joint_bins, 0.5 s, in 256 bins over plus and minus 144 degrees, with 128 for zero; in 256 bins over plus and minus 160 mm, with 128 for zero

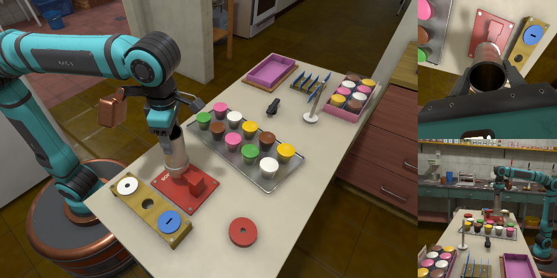R joints -5 -3 87 0 95 169, 620 49 196, 0 0 -100, 28 -96 0, 64. Base. Camera 898 -290 642, -31 61 -73, 91 41 -4

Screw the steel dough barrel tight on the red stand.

128 128 128 128 128 117 175 128 128 128
